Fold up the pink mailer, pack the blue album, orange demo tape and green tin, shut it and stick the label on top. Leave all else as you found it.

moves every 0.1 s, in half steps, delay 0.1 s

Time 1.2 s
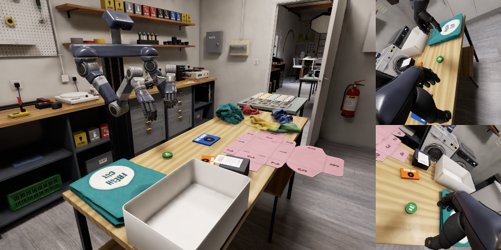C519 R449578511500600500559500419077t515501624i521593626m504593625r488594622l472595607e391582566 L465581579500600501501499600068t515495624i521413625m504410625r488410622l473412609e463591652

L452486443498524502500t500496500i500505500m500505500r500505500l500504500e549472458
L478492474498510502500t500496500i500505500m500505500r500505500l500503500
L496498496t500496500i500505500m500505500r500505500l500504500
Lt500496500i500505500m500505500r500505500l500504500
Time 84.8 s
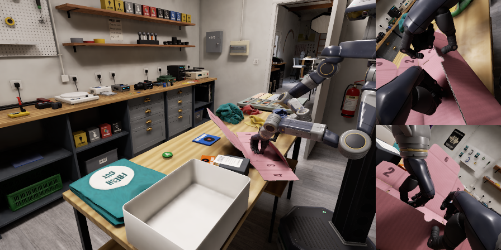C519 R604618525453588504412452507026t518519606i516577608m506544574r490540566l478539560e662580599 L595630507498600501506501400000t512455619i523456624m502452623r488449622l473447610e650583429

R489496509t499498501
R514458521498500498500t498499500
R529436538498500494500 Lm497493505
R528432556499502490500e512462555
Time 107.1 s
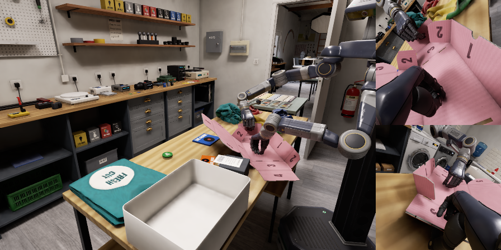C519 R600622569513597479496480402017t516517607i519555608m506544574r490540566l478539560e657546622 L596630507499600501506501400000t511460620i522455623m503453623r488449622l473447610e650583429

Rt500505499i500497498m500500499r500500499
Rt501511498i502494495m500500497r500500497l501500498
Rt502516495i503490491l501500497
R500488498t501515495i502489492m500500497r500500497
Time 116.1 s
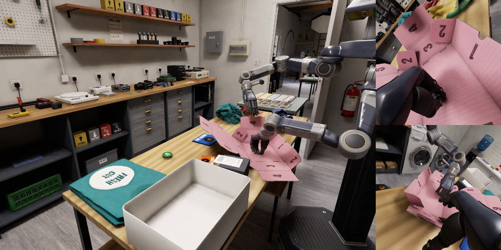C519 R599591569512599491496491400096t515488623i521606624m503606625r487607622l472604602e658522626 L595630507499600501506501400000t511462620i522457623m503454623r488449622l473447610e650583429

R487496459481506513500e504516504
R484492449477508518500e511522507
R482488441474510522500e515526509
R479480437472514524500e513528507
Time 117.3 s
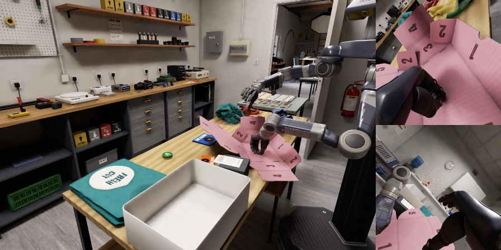C519 R581570537449570449473431433096t515488623i521606624m503606625r487607622l472604602e669540630 L595630507499600501506501400000t511462620i522457623m503454623r488449622l473447610e650583429

R487464515480546501500
R496474522486546495500
R506486528489544489500e532546494
R518498529493540482500e531546492
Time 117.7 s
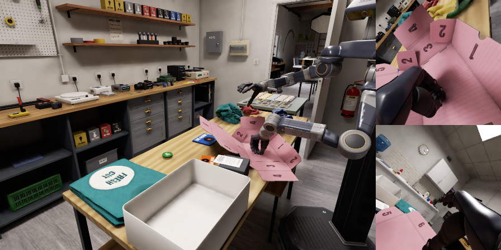C519 R578562541434564461452424456096t515487623i521606624m503606625r487607622l472604602e676550630 L595630507499600501506501400000t511462620i522457623m503453623r488449622l473447610e650583429

R530510528498534478500e531544490
R540516525502530474500e529542488
R550522522504524472500e527538486
R557526518506518471500e527534488
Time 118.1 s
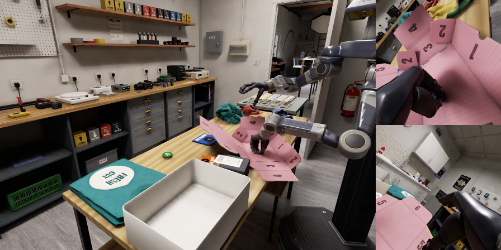C519 R586565547438575476431434472096t515487623i521606624m503606625r487607622l472604602e683560628 L595630507499600501506501400000t511462620i522457623m503453623r488449622l473447610e650583429

R563526513508512471500e523530486
R567526507508508469500e519528487 Li501494503
R567526505508504471500e517524487
R564522503510500475500e517522487
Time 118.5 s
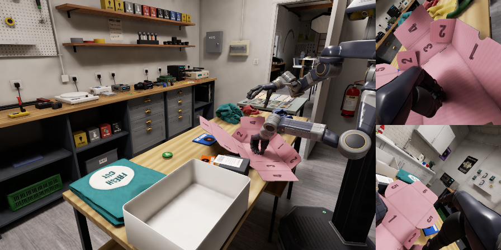C519 R601571550455588484416452475096t515487623i521606624m503606625r487607622l472604602e689567624 L595630507499600501506501400000t511462620i521457623m503453623r488449622l473447610e650583429

R562520501510498477500e513520487 Lm498492505
R556516500509496479500e511516489
R548514500507496483500e509512491 Lt500498500
R538510501505498488500e506510494
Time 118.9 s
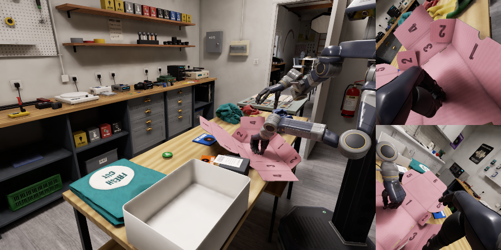C519 R615575550469595490410468471096t515487623i521606624m503606625r487607622l472604602e693572621 L595630507498600501506501400000t511462620i521457623m503453623r488449622l473447610e650583429

R528506500503498490500e502508496
R518504499504498494500e500504496
hold
hold
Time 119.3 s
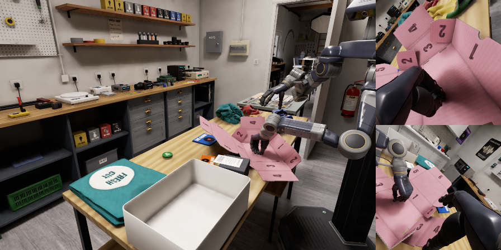C519 R620577550475597492409474469096t515487623i521606624m503606625r487607622l472604602e694574620 L595630507498600501506501400000t511462621i521457623m503453623r488449622l473447610e650583429

R500502498t500501500i500499500m501499500r500499500
R501516492500506500500t500509501i500491501m501491500r500491500l500494504
R503530482500510500500t500511501i500487501m500488500r500488500l500491505
R502534476500512502500t500515501i500486501m500488500r500489500l500493504
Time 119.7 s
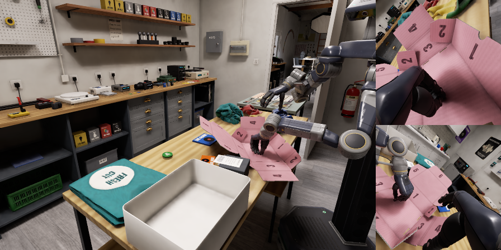C519 R621579549475597493408474472092t515493624i521600625m504601625r487601622l472601604e694575619 L595630507498600501506501400000t511462621i521457623m503453623r488449622l473447610e650583429

R502534476500514502500t500514500i500488500m500488500r500488500l501493503
R504534476498514502500t500513500i500488500m500488500r500488500l501490503
R504534476498514502500t500513500i500489500m500488500r500488500l500488502
R506532475500514502500t500513500i500488500m500488500r500488500l499488500
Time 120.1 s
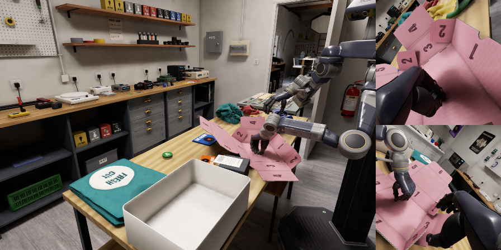C519 R621587544473596494406472482060t515509624i521583625m504585625r487586622l473588610e695581612 L595630507498600501506501400000t511462621i521457623m503453623r488449622l473447610e650583429

R508532475500512502500t500511500i500488500m500488500r500488500 Lt501499499
R510530475500510502500t500509500i500494500m500490500r500489500l500491499
R514526473500508502500t500502500i500495500m500495500r500495500l500494500
R518524473500508502500t500502500m500497500r500497500l500495500
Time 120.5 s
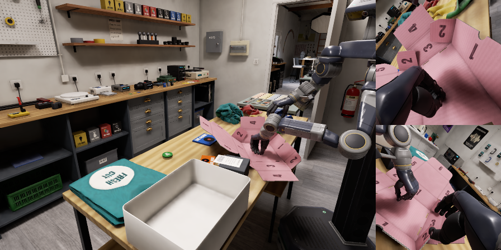C519 R623594538471596497405471490034t515522624i521572626m504571625r487572622l472576609e695586607 L595630507498600501506501400000t511462620i521457623m503453623r488449622l473447610e650583429

R518526473500508500500i500497500
R520524472500508500500t500511498i500493499m500496499
R520524472500506500500t500502500i500498500m500499500
R520524472500506500500i500502500e483508483
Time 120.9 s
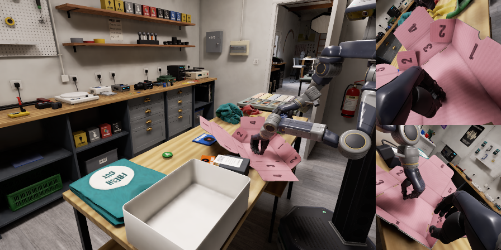C519 R627599532470595499405470496024t515528624i521566625m504568625r488570622l472572609e693589603 L595630507498600501506501400000t511462620i521457623m503453623r488449622l473447610e650583429

R518526473500508500500e471506484 Li501495502
R516528475500508502500m500501500e469502488
R515530479t500499500e471500492
R509534489500502500500e480496501
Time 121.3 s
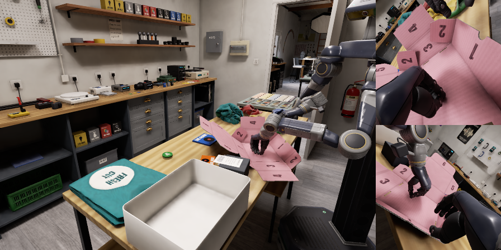C519 R631605526469595500405469501029t515525624i521569625m504569625r488570622l472572609e688590599 L595630507498600501506501400000t511462620i521456623m503453623r488449622l473447610e650583429

R500536498e481490511 Lm498492504
R496530500e479486514
R496522500e481488509
R496520500e488494507
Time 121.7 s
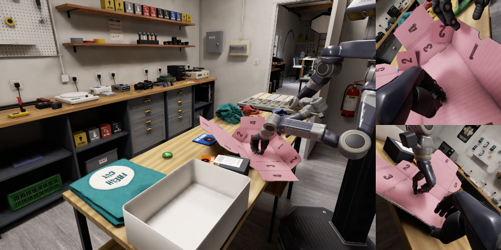C519 R631612525469595500405469501030t515525624i521570625m504569625r488570622l472572609e683588601 L595630507499600501506501400000t511462620i521457623m503453623r488449622l473447610e650583429

R496518500e496496504
R496518500 Lm498493504
R494520500
R494520500
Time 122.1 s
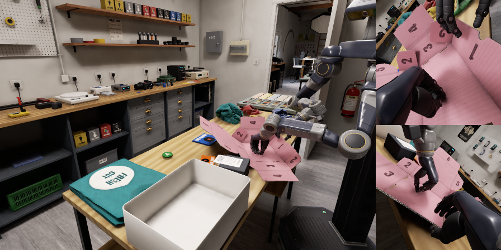C519 R630616525469595500405469501030t515525624i521570625m504569625r488570622l472572609e682587602 L595630507499600501506501400000t511462620i521457623m503453623r488449622l473447610e650583429

R496518500
R496518500
R494518500
R496512500
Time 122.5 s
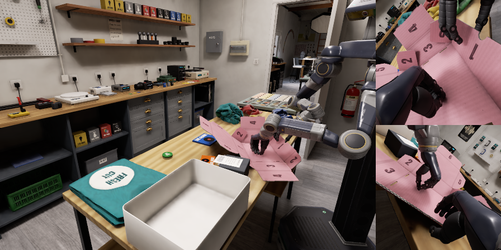C519 R629620525469595500405469501030t515525624i521570625m504569625r488570622l472572609e681586603 L595630507499600501506501400000t511462620i521457623m503453623r488449622l473447610e650583429

hold
hold
Rt500504500i500496500m500496500r500495500l500495500 Lm498494504
Rt500505500i500495500m500495500
Ri500495500m500495500r500494500l500495500
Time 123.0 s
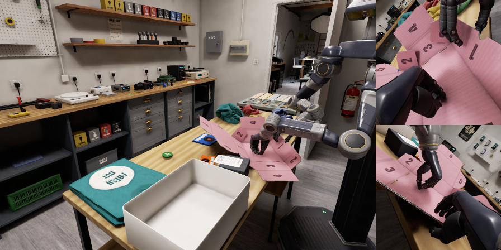C519 R628621525469595500405469501028t515525624i521569625m504569625r487569622l472571609e681586603 L595630507499600501506501400000t511462620i521457623m503453623r488449622l473447610e650583429

Rt500504500i500494500m500495500r500494500l501495500
Rt500504500i500495500m500495500r500494500l501495500
Ri500494500m500495500r500494500l500495500
Rt500504500i500494500m500495500r500494500l500496500
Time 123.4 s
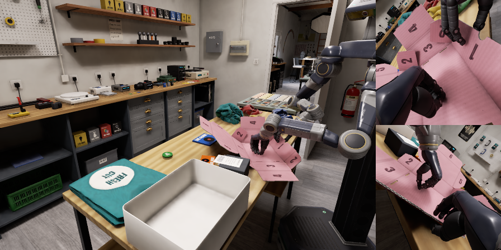C519 R628621525469595500405469501016t515531624i521562626m504562625r487561622l473564609e681586603 L595630507499600501506501400000t511463620i521457623m503454623r488449622l473447610e650583429

Rt500504500i500494500m500495500r500494500l500496500
Rt500504500i500494500m500495500r500494500l500496500 Lm499494504
Rt500504500i500494500m500495500r500495500l500496500
Rt499504500i500499499m500495500l500496500
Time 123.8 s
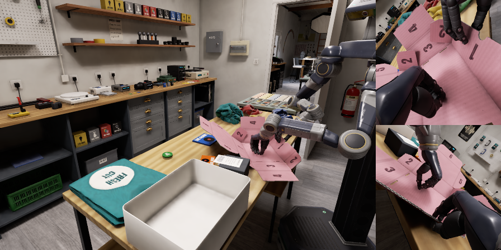C519 R628621525469595500405469501005t516535624i521555626m504556626r487554622l472559609e681586603 L595630507499600501506501400000t511463620i521457623m503454623r488449622l473447610e650583429

Rt500506498i499495498m500499499r500498499l500492500
Rt502518493i499490495m500496497r501496498
Rt504528487i498484493m500493495r501495498
Rt503528486i498482492m501492495r501495498
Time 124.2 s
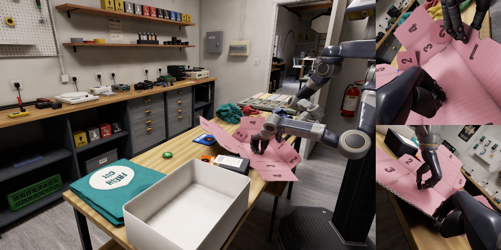C519 R628621525469595500405469501001t515538624i521554626m504554625r487552622l472552609e681586603 L595630507499600501506501400000t511463620i521457623m503453623r488449622l473447610e650583429

Rt503527487m501491496r501494497
Rt503526488
Rt502527487
Rm500493497r500496498
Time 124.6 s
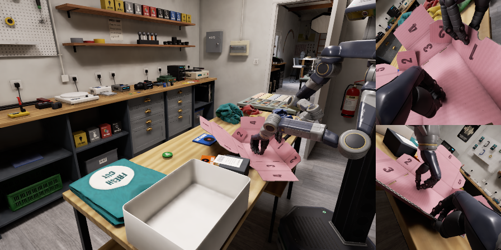C519 R628621526468595501405468502000t517539624i528552625m505553625r488551621l472550609e681586603 L595630507499600501506501400000t511463620i521457623m503454623r488449622l473447610e650583429

R504502496500500496500
R496496496499500488500i491483492
R486492497499498480500
R478490498498498476500 Li502494502
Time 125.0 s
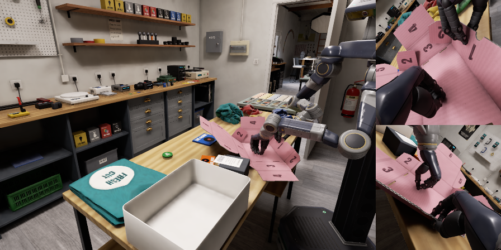C519 R627620526473596501404473502000t517539624i526552625m504553625r487552621l472550609e682587602 L595630507499600501506501400000t511463620i521457623m503454623r488449622l473447610e650583429

R474488498500500478500 Lm499495504
R474492498500500478500
R472494500501500480500t503527487r502495498
R472496500501500480500 Lt500498500
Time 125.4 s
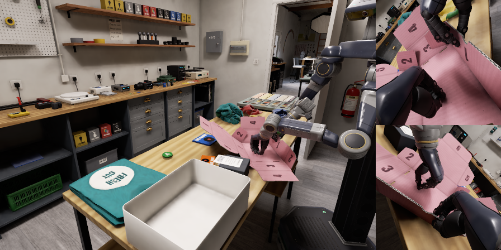C519 R622618526489599500401489501000t516539623i524551625m504552625r487552621l472550609e684591596 L595630507498600501506501400000t511463620i521458623m503454623r488449622l473447610e650583429

R474498500499500482500i495483491l501499500 L508524497
R482498499499502488500
Rl502497499 Lt503483494i501500500m499498502
L508526497t505468485i499508495m500503499
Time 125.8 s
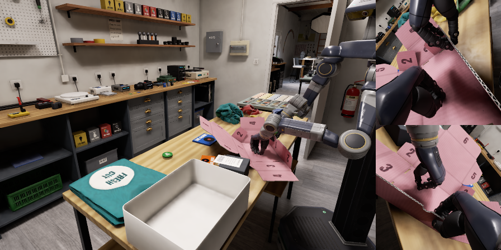C519 R618618526501600500400501501000t515539623i523551625m504552625r488552622l472551610e683594588 L595630507498600501506501400000t511463620i521458623m503454623r488449622l473447610e650583429

Lt507461479i498512492m500505497
R498500500 L506522496t508464481i499513492
R498506500 L500508500t509466481m502507497
R500512504 L498500506i500514492
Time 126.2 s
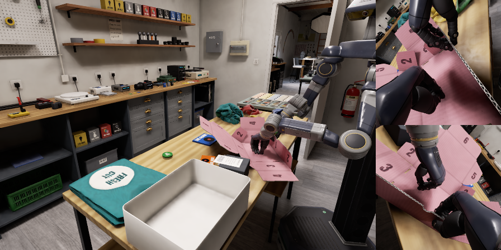C519 R618618526501600500400501501000t515539623i523551625m504552625r488551622l472551609e683594588 L596630507499600500506500400000t510454619i519457622m502451623r488449622l473447610e650583429

R505514518 L502502522t509468482
R510512533 L508506533m503510496
R513510543502506500500 L513508541500504498500
R515508543500512500500i497485493r500497499l500499500 L515510545500510498500t507475486i500511494m503508497
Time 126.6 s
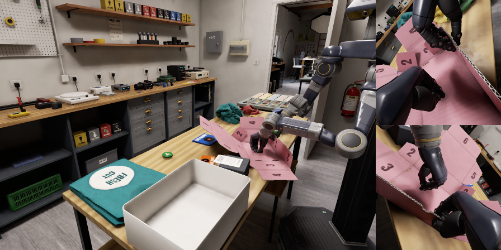C519 R620618529500600500400500501000t516539623i523551625m504552625r488551621l473550609e685594591 L596630512499600500505500400000t511452620i520456623m502450624r488449622l473447610e648583431

R517508539500518500500 L513510547500516498500t505482491i501507497m502506498
R517508535502522500500 L513510547500520498500t504490495i502503499m501503499
R518508531502526500500 L511508545500524500500t503498499i501498501m500501501
R518508529500526500500 L511508545500524500500t500506501i499494502m499498502
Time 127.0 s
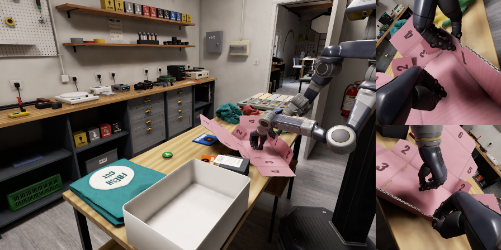C519 R623618535500600500401500513000t515538624i521550625m504552625r488553622l472551610e689592596 L598630521500600500493500400000t514452620i524457623m503451624r488449622l473447610e643581436

R518508527500526500500i499488494r501494497 L511508545500524498500t500505501m499498502
R518508527500528498500 L511510545500524498500i501495502
R518508527500528498500 L511508547500524500500t500503500m499496502
R518508525500526498500t505529486i498489495r500495498l501497499 L509508545500524500500t500503500i502495502m499496503
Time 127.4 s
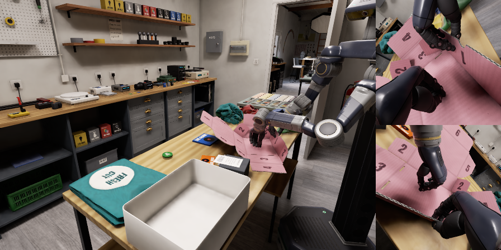C519 R627619540500600500405500530000t515537624i522550624m504553625r488553622l472551610e691592596 L600630530500600500476500403000t512455621i522455624m503452624r488449622l473447610e637578443

R511508519498526498500 L505510538500522498500m499496503
R505510510498528498500 L500508530500522500500t500503501i502494502
R498508502500528498500 L494508523500524500500t499503501
R496508494500526498500 L489508517500522500500i502494502m498495503
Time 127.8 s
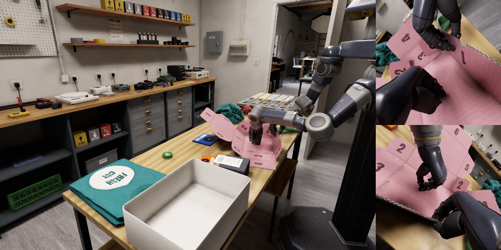C519 R628619543500600500411500545000t514537624i522549624m504553625r487554622l472552610e693593594 L600630537499600500460500409000t512456620i523455624m503452624r488449622l473447610e631574452

L493508511500514500500t500503500m498494503
R500508498498508500500 Lt500504500i503494502
hold
Li502494503
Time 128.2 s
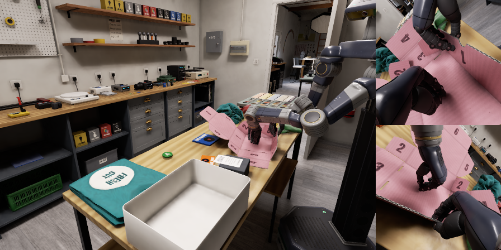C519 R627619543499600501415499552000t514537624i522549624m504553625r487554622l472552610e694596587 L598630539500600500452500412000t512457619i523454624m503452624r488449622l473447610e629571457

Rt507530487i498490496r501494497
R496510502498498498500
R490510505498492498500
R488512507498490498500
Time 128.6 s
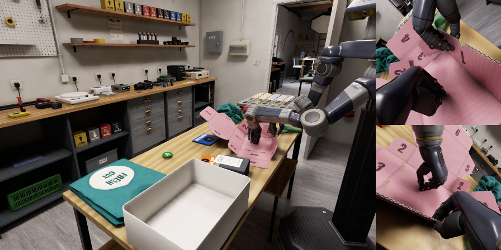C519 R627619543500600501413500549000t514537624i520549625m504552625r487553621l472551610e694596588 L598630539500600500452500412000t512458619i523454624m502451624r488449622l473447610e629571457

R486512507498488500500t507530486i500490495m500495497r501496499
R485512509498486500500t504529486i500486493m500495497r501498499 Lt500501501
R485512509500488500500 Lm499496503
R490512507500494500500 Li502495502
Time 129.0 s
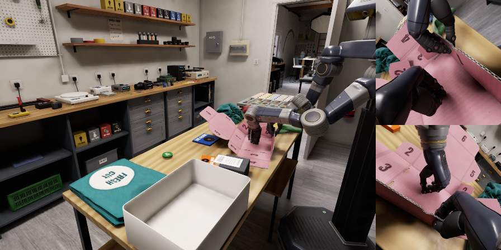C519 R624618544500600499408500539000t514538623i518550624m504551624r488551621l472550609e693594592 L598630539499600500452500412000t512458620i523454624m502451624r488449622l473447610e629571457

hold
hold
Lm499496502
L502510498i501496501 B500500499
R498512502502500500500 L504510496500498498500 B501501496
